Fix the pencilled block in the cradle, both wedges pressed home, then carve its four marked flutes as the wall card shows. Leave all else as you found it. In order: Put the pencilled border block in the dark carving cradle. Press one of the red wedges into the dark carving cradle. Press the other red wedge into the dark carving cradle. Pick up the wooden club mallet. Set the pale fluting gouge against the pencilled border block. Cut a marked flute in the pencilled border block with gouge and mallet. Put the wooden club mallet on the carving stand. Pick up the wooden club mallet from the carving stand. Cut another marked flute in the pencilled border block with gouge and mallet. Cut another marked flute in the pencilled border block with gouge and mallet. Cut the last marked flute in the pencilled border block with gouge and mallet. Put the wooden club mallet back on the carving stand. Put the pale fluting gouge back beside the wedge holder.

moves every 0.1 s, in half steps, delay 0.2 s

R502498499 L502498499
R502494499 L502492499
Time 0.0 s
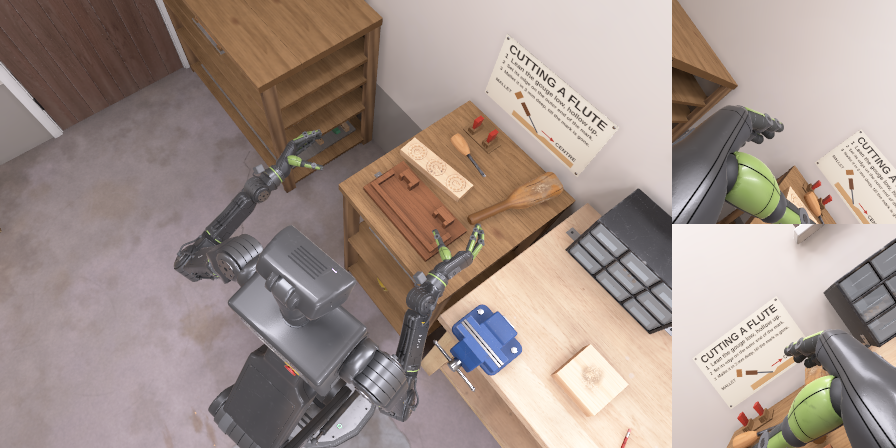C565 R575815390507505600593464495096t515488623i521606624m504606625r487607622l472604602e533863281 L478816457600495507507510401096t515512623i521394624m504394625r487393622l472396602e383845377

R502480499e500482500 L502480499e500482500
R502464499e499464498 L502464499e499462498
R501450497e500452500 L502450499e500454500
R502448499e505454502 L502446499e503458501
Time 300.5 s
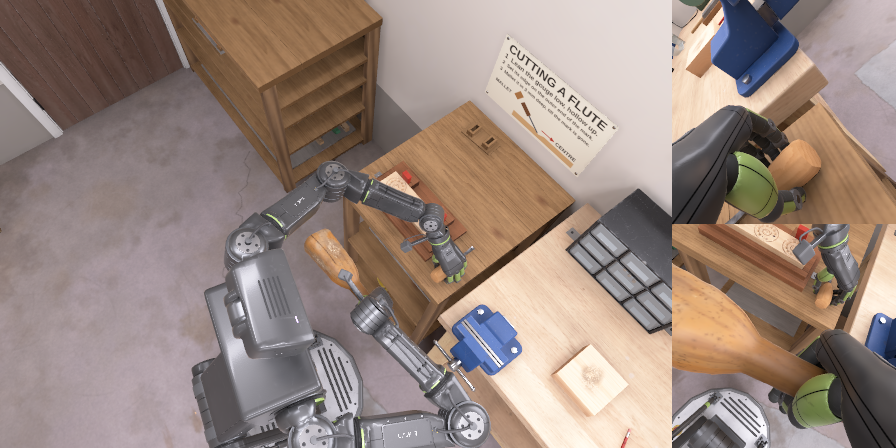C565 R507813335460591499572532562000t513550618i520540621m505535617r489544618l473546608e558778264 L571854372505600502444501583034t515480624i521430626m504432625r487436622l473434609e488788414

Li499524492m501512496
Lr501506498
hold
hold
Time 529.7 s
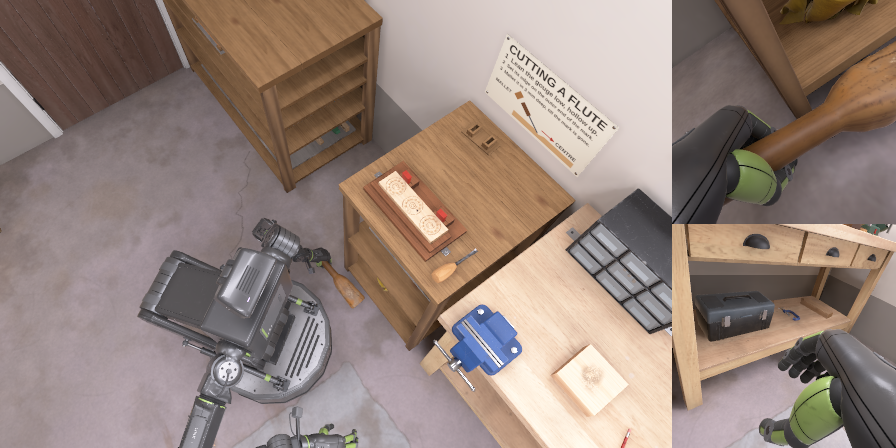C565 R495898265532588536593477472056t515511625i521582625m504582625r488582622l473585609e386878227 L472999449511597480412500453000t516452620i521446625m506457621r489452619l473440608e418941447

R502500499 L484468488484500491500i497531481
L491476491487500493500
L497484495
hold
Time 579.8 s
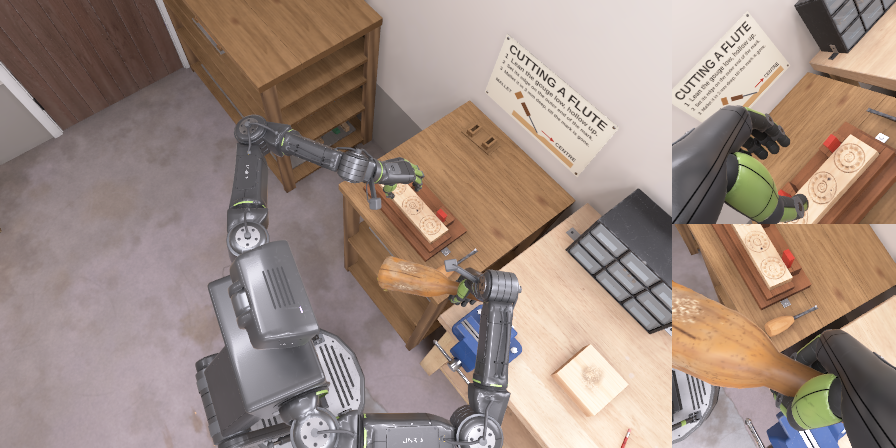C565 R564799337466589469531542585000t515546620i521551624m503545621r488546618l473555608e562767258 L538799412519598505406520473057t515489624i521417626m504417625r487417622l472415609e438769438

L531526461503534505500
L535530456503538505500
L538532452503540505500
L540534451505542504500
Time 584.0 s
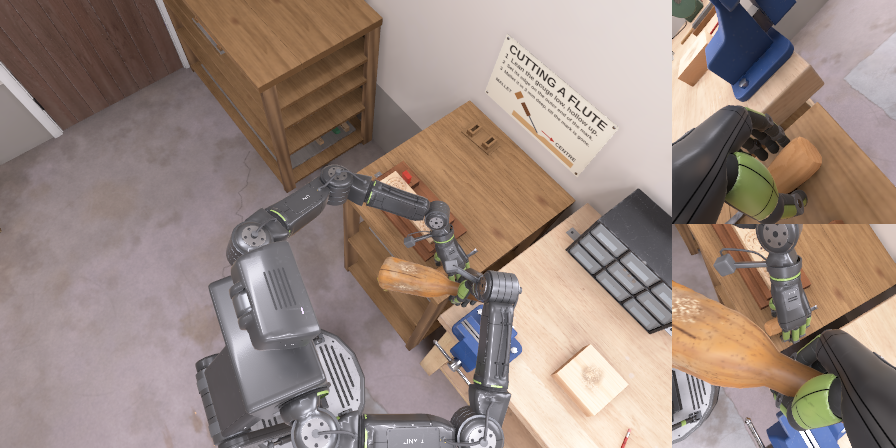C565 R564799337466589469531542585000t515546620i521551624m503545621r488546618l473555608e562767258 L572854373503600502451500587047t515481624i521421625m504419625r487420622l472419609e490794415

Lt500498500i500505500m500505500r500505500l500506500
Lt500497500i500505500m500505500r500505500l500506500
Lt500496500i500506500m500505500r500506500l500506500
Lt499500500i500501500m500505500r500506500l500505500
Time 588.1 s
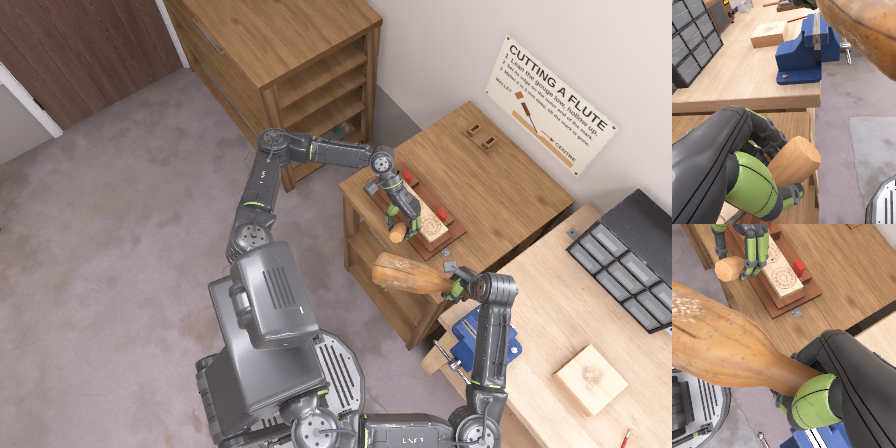C565 R560802340461588473527539588000t515546620i521551624m503545621r488546618l473555608e562771258 L536825393483591461413505549032t515477624i520429625m503431625r488435622l473434609e449781436

L498498496500498500500
Lt500464486i501523493m501511496
L497496495
hold
hold
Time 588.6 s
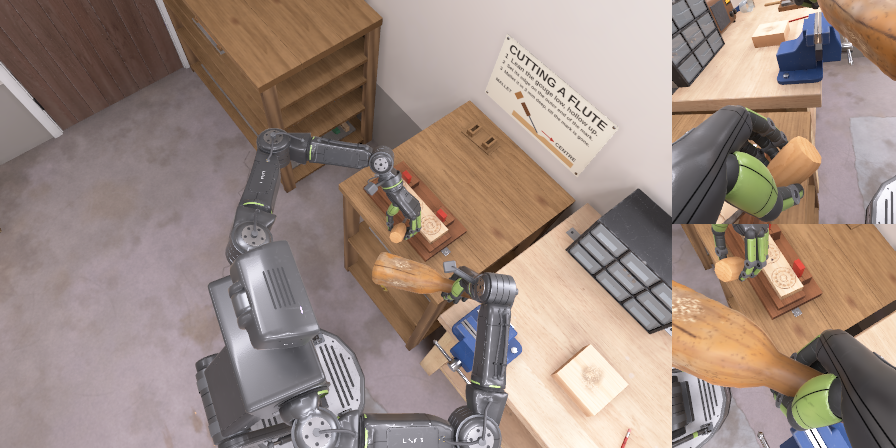C565 R560802340461588473527539588000t515546620i521551624m503545621r488546618l473555608e562771258 L536825393484590461412505548032t514477624i522429625m504431625r488435622l473434609e449781436

Li498521494r500506498
R499496498 L499498498
R503504510503504501500 L501500497503498501500
R510514522504510498500 L503502496504494503500
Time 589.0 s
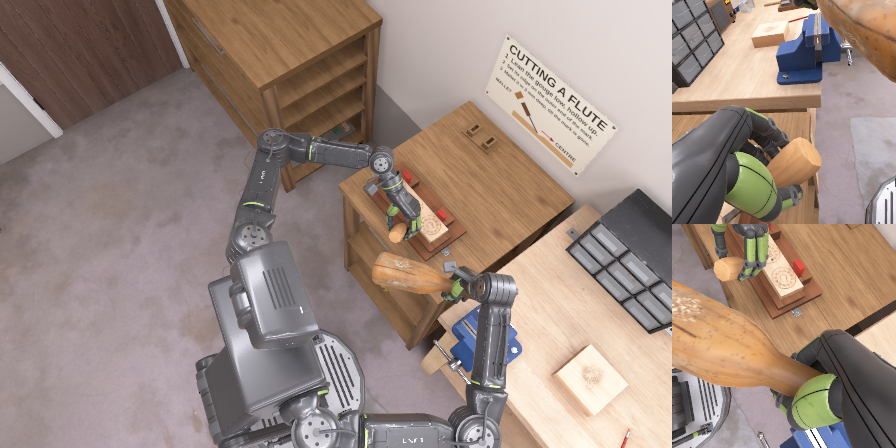C565 R560802340461588473527539588000t515546620i521551624m503544621r488546618l473555608e562771258 L536825393484591461412505548032t513477624i522429625m504430625r487434622l473434609e449781436

R513518529503512496500 L504502495504492503500t503464487
R514518531503512496500 L504502495504492503500
R511518533504512495500 L502504495
R511516528504512495500 L498506496
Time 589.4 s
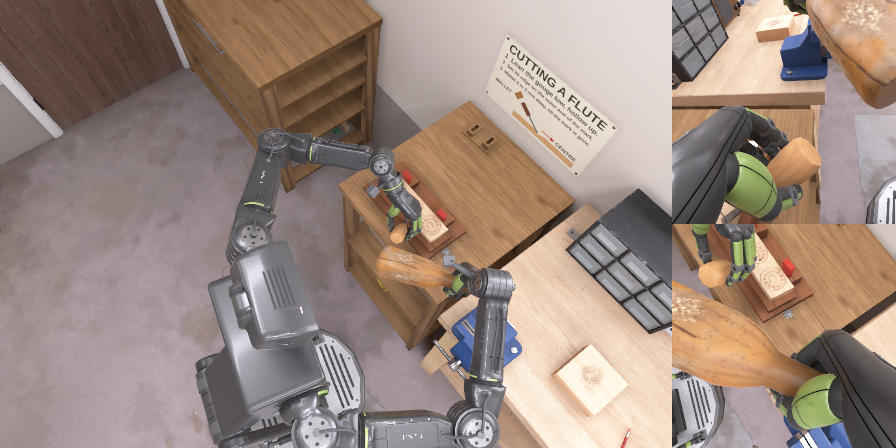C565 R563806345462589475534538586000t515546620i521551624m503544621r488546618l473555608e561772261 L537826393484591462410503544032t513477624i521429626m504430625r487434622l473434609e450781436

R507506517504508498500
Lt504464486
hold
hold
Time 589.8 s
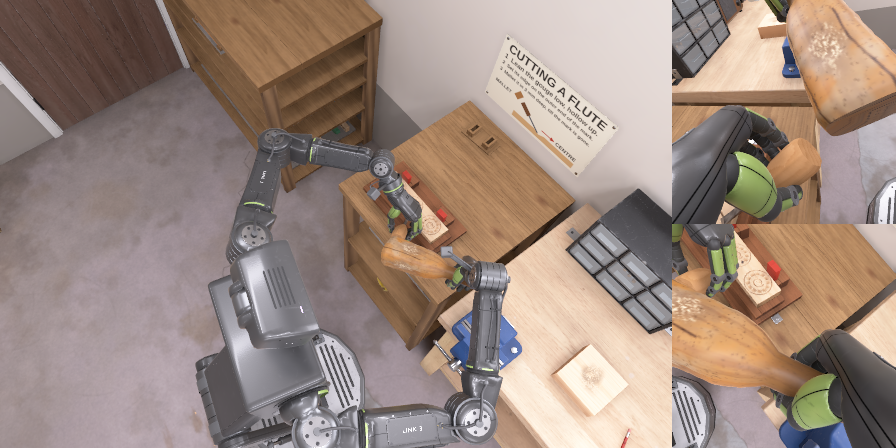C565 R565809351464591478542536583000t515546620i521551624m503544621r488546618l473555608e561773265 L537827393484591462410502543032t513477624i521430625m504431625r487434622l473434609e450781436

hold
hold
R488480477505490509500 L496498497
R478468455506480515500
R475462445504478516500 Lt505464486i499521493
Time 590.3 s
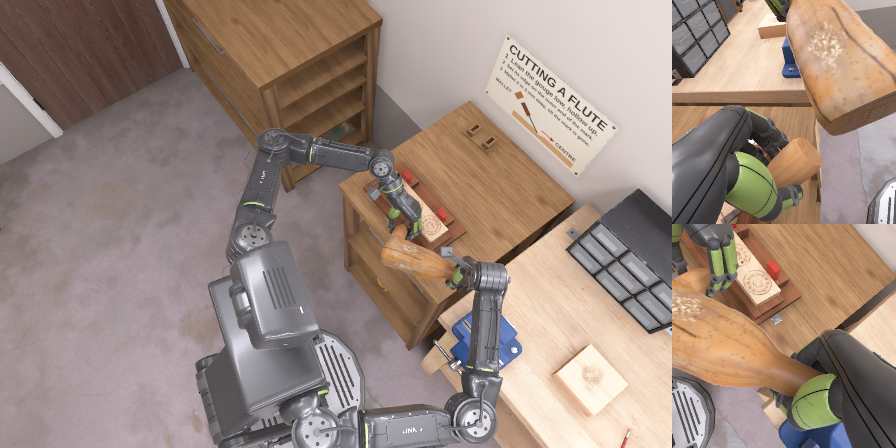C565 R565809350464591479542536584000t515546620i521551624m503544621r488546618l473555608e561773265 L537827393484591462410502543032t513477624i521429626m504431625r487434622l473434609e450781436

R478462451503482514500
R486474469503490510500 L498498496
hold
hold
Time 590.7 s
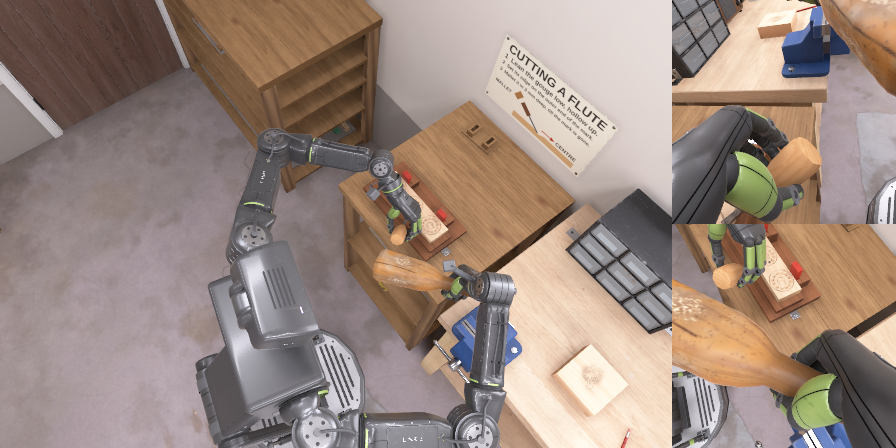C565 R560803341461588475527537589000t515546620i521551624m503544621r488546618l473555608e561773259 L537827393484591462410502543032t514477624i521429625m504431625r487435622l473434609e449781436

R500494500
hold
L500492496
L503490496
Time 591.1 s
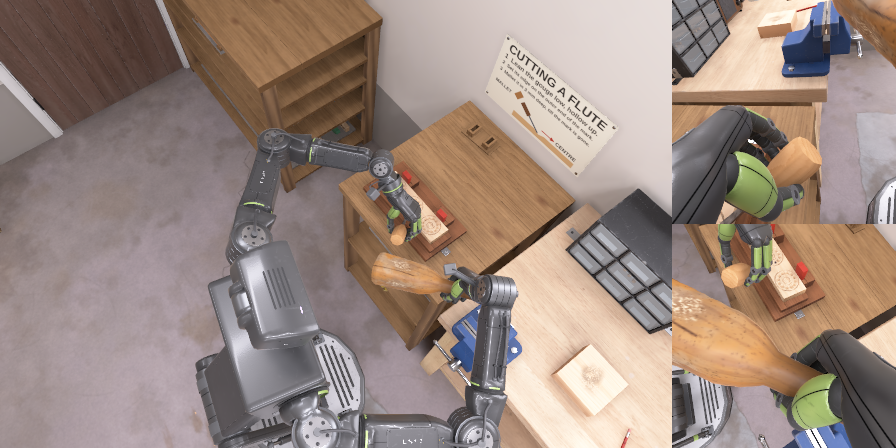C565 R560802340460588474525538589000t515546620i521551624m503544621r488546618l473555608e561773258 L537828393484591462410502543032t515477624i521429625m504431625r487435621l473434609e449781436

L503494496
L501500497
L499502498
hold
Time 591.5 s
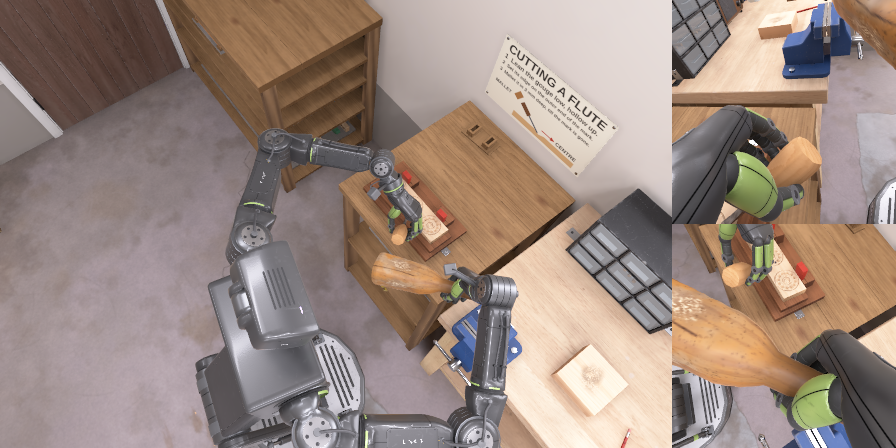C565 R560802339460588474525538589000t515546620i521551624m503544621r488546618l473555608e561773258 L537827393484591462410502543032t515477624i521429625m504431625r487435621l473434609e450781436

L498498496
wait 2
L500496496
L499496494
hold
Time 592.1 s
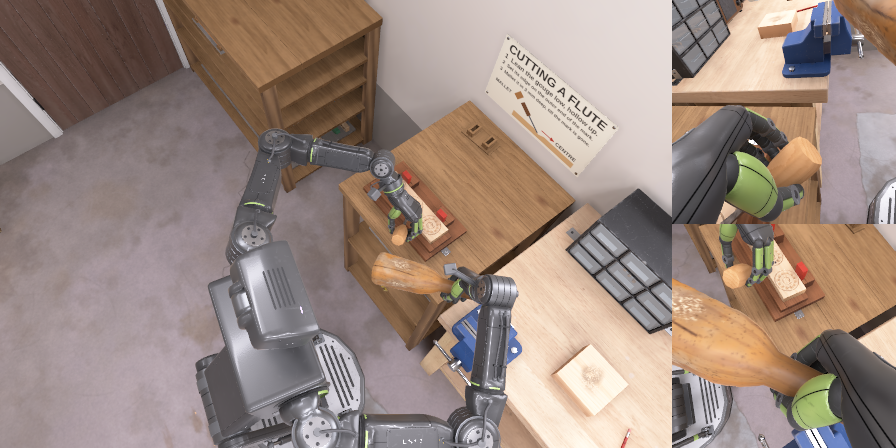C565 R560802340460588474525538589000t515546620i521551624m503544621r488546618l473555608e561773258 L537827393484591462410502543032t515477624i521429625m504431625r487435621l473434609e450781436

hold
hold
R528532544505512493500
R557570592509528484500 L498498496
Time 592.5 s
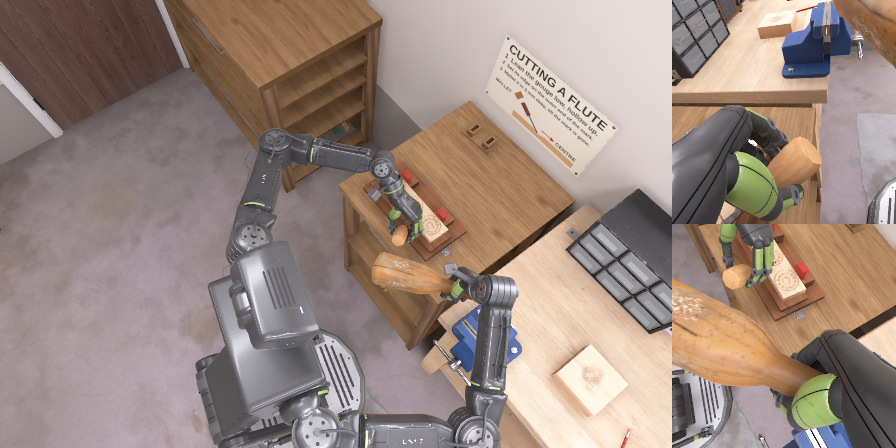C565 R560802340460588474525538589000t515546620i521551624m503544621r488546618l473555608e561773258 L537827392484591462410502543032t515477624i521429625m504431625r487435621l473434609e450781436

R562588619507540480500e489518590 L499500498
R541564598505534484500e487510577
R488476474503492505500e504494482 L497496495
R445400355501454527500t508534480 Lt507462486r501505499
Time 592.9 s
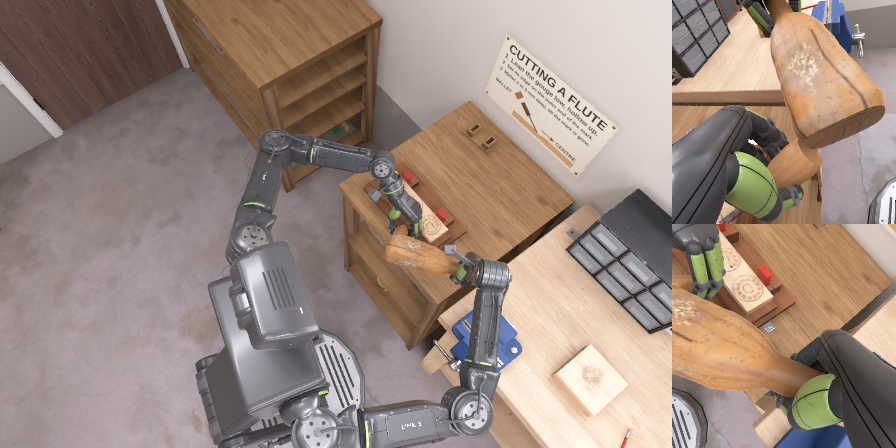C565 R570817359467593483545532583000t514545620i521548624m503544621r488546618l472555608e560776269 L538828393484591463410502543032t513478624i521430625m504431625r487435621l473434609e450781436

R453406357502458524500t507533481
R475454429i497466477
R493488488
R498496505500500504500t507532482
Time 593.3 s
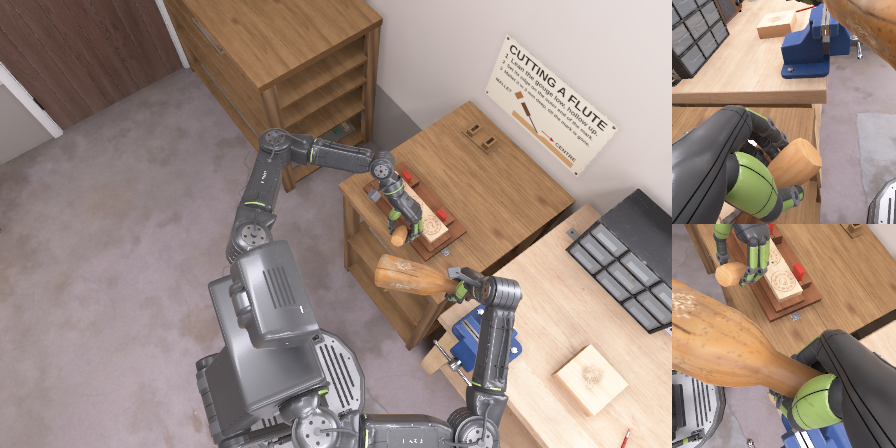C565 R563804339462589475522535591000t514545620i521549624m504544621r488546618l473555608e561774258 L537827391484591463410502544032t514478624i521430625m504432625r488435622l473434609e450781436

hold
hold
hold
hold
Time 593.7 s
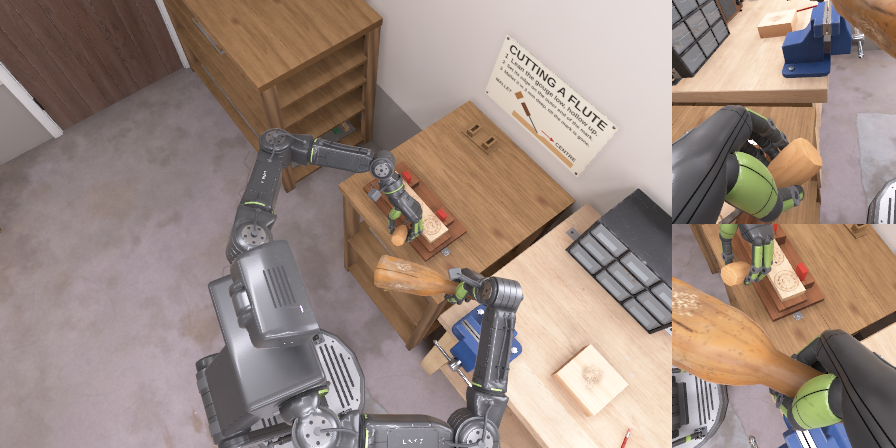C565 R563804339462589474521536591000t514545620i521549624m504544621r488546618l473555608e561774257 L538828393484591462410502543032t514478624i521430625m504432625r488436622l473434609e450782436

R497492495 L497496495
R499494494 L497496495
hold
R498494496
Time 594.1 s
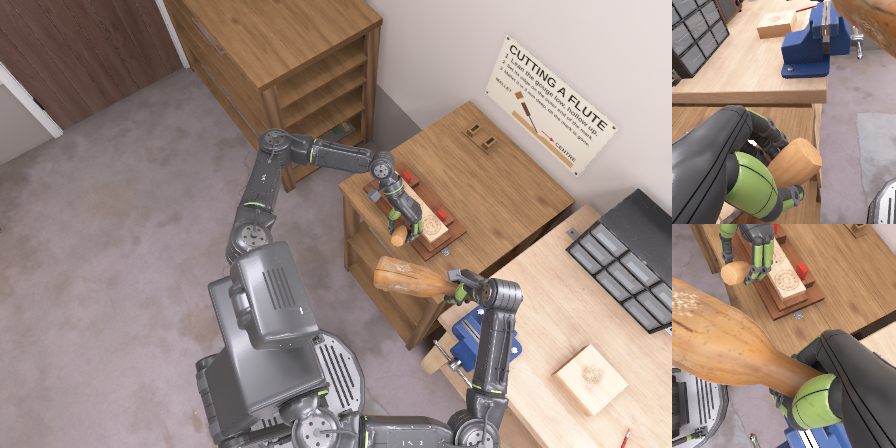C565 R562804338462589474521536591000t514545620i521549624m504544621r488546618l473555608e561774257 L537828392484591462410502543032t514478624i521430625m504432625r488436622l473434609e450781436

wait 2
L499492498
L498490501
L498496501
L497502499
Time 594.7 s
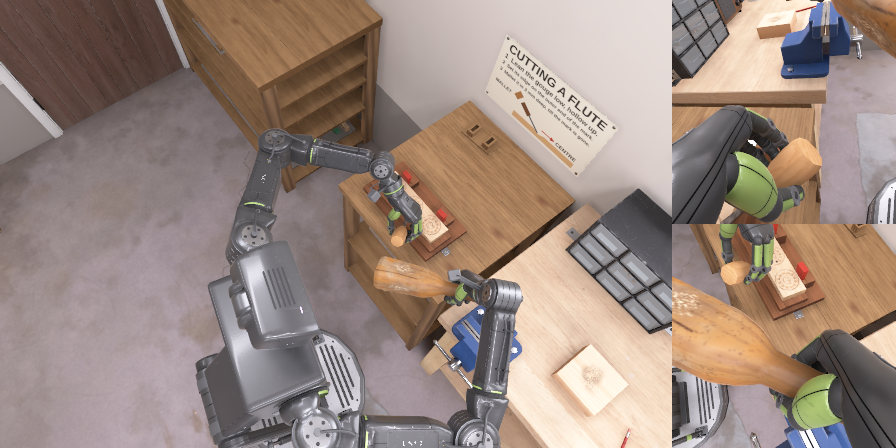C565 R562804338462589474521536591000t514545620i521549624m504544621r488546618l473555608e561774256 L537827392484591462410502543032t514478624i521430625m504432625r488436622l473434609e450781436

L499502498
hold
hold
hold
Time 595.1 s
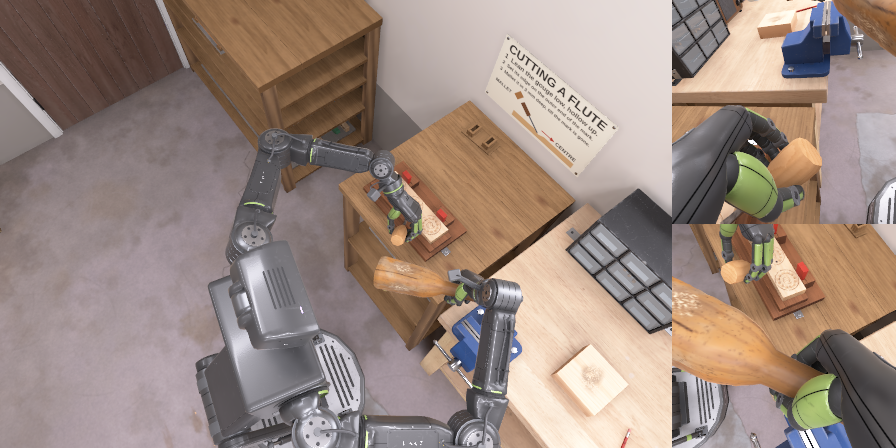C565 R562804338462589474521536591000t514545620i521549624m504544621r488546618l473555608e561774256 L537828392484591462410502543032t514478624i521430625m504432625r488436622l473434609e450781436

Lt506462486m500509497
hold
L500498500
hold
hold
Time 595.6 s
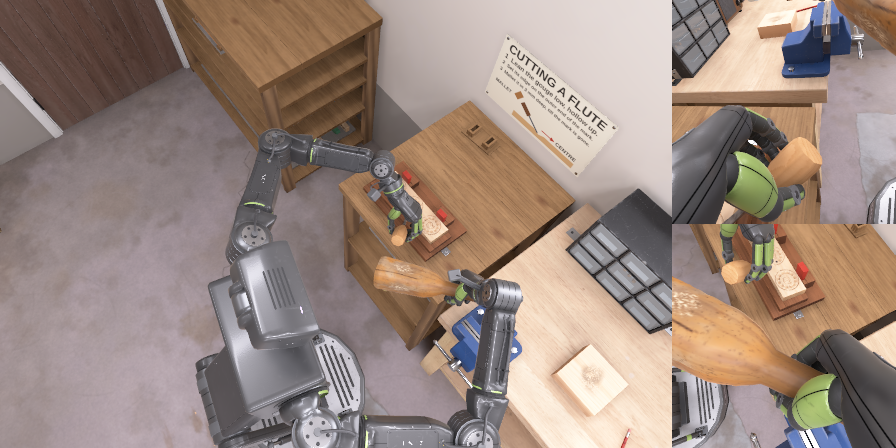C565 R562804338462589474521536591000t514545620i521549624m504544621r488546618l473555608e561774256 L537828392484591462410502543032t516478624i521430625m504432625r488436622l473434609e450781436

hold
L502494495
Rt508532481 L505490493t502463486
L506494494
L503500496
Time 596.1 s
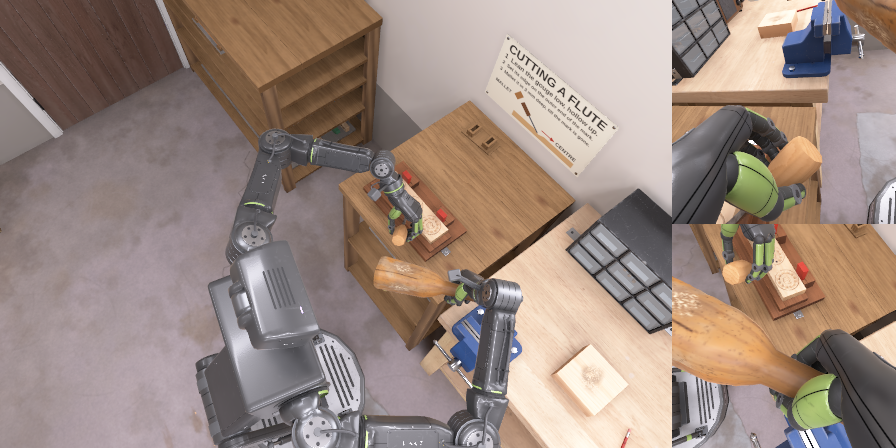C565 R562804338462589474521536591000t514545620i521549624m504544621r488546618l473555608e561774256 L538828393484591462410502543032t517477624i521429625m504432625r488436622l473434609e450782436

L500502496
R498494496 L498500496
hold
hold
